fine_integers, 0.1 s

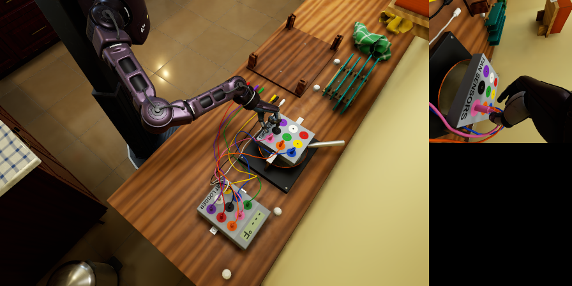R 611 -295 186, 33 -61 -71, 90 42 6, 13, tips 13 21 105, 13 57 105, 5 36 66, -8 34 56, -18 33 50. Base. Camera 476 -764 942, -7 46 -89, 99 12 -2
61052,-29539,18567,13234,20249,-4689,1264,1296,2139,10481,1260,5719,10535,490,3607,6634,-840,3396,5570,-1813,3294,5020,0,0,0

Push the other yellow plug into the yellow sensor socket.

61344,-27435,20688,14969,20490,-3600,1194,1296,2239,10481,1260,5619,10535,542,3623,6360,-840,3398,5572,-1804,3303,4956,1,4,-1
